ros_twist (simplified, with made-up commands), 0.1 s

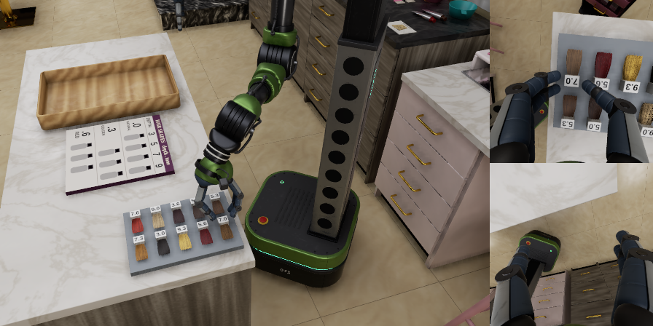R 663 -178 98, 2 1 -100, 47 -88 0, 126, tips 0 -75 146, 12 74 147, -12 74 147. L 65 704 55, -23 19 -95, 77 64 -6, 32, tips 0 25 146, 12 -24 147, -12 -24 147. Base. Camera -258 1334 845, 29 -69 -67, -92 -38 0

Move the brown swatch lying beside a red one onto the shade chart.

right_twist: {linear: {x: 0.000, y: 0.000, z: 0.000}, angular: {x: 0.00, y: 0.00, z: 0.00}}
right_gripper: {position: 0.126}
right_thumb: {thumb_x: 0.000, thumb_y: 0.000, thumb_z: 0.000}
right_index: {index_x: 0.000, index_y: 0.000, index_z: 0.000}
right_middle: {middle_x: 0.000, middle_y: 0.000, middle_z: 0.000}
left_twist: {linear: {x: -0.001, y: 0.000, z: -0.049}, angular: {x: 0.00, y: 0.00, z: 0.00}}
left_gripper: {position: 0.032}
left_thumb: {thumb_x: 0.000, thumb_y: 0.000, thumb_z: 0.000}
left_index: {index_x: 0.000, index_y: 0.000, index_z: 0.000}
left_middle: {middle_x: 0.000, middle_y: 0.000, middle_z: 0.000}
cmd_vel: {linear: {x: 0.000, y: 0.000}, angular: {z: 0.00}}
